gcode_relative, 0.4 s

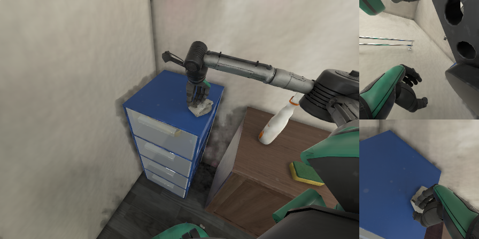R 509 -286 281, -10 18 -98, 60 -78 -20, 15, tips 15 32 124, 21 62 126, 4 62 125, -13 62 122, -27 64 109. L 208 191 124, 93 -24 -30, -29 7 -96, 42, tips 15 -18 124, 21 -75 125, 4 -76 125, -12 -76 122, -27 -78 109. Base. Head -25 41. Camera 119 -36 656, 61 -32 -72, -42 -91 4

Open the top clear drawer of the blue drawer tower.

T1 G91 G1 X3.7 Y-13.4 Z15.1 A-0.5 B-3.4 C20.7 S36.3
T1 M100 (thumb) 0.0 -8.6 0.0
T1 M100 (index) 0.0 8.6 0.0
T1 M100 (middle) 0.0 8.7 0.0
T1 M100 (ring) 0.0 8.5 0.0
T1 M100 (little) 0.0 7.8 0.0
T2 G91 G1 X55.7 Y-16.7 Z17.9 A-1.8 B-4.8 C-20.4 S42.3
